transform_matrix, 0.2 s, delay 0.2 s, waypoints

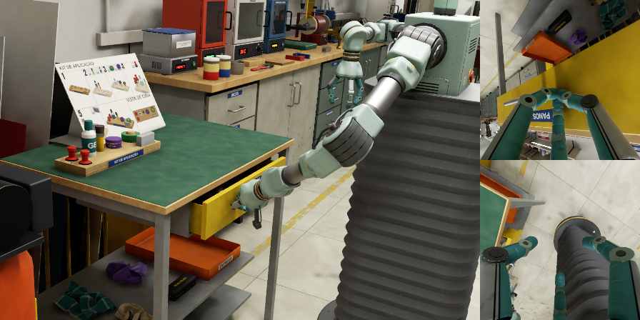R 340 -198 971, 0 1 -100, -100 0 0, 80, tips 0 -48 147, 41 24 147, -42 24 146. L 473 333 719, 70 -41 -59, 36 91 -21, 0, tips 0 2 145, 7 -6 147, -5 -7 147. Base. Camera -261 1773 1382, 43 -85 -31, -88 -47 6
right matrix: -0.004 -1.000 -0.001 0.340 -1.000 0.004 0.008 -0.198 -0.008 0.001 -1.000 0.971; gripper: 0.080; thumb: 0.000 -0.048 0.147; index: 0.041 0.024 0.147; middle: -0.042 0.024 0.146
left matrix: -0.618 0.357 0.701 0.473 0.064 0.911 -0.407 0.333 -0.784 -0.207 -0.585 0.719; gripper: 0.000; thumb: 0.000 0.002 0.145; index: 0.007 -0.006 0.147; middle: -0.005 -0.007 0.147
base: 0.000 0.000 0.000

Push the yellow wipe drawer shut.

right gripper: 0.081; thumb: 0.000 -0.049 0.147; index: 0.042 0.024 0.147
left matrix: -0.621 0.352 0.700 0.489 0.065 0.913 -0.402 0.331 -0.781 -0.204 -0.590 0.720; gripper: 0.007; thumb: 0.000 -0.009 0.140; index: -0.011 0.006 0.135; middle: 0.012 0.007 0.135
